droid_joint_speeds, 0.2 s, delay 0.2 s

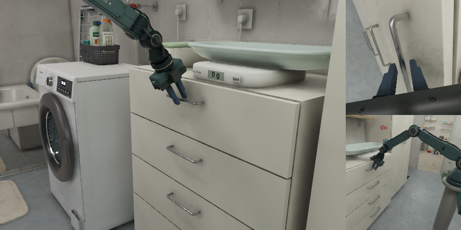R joints 2 62 66 0 21 -92, 710 -21 841, 50 -2 -87, 87 1 50, 25. Camera 84 -809 1072, 58 77 -28, 80 -60 0

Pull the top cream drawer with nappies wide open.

[0.00, 0.00, 0.00, 0.00, 0.00, 0.00, 0.77]
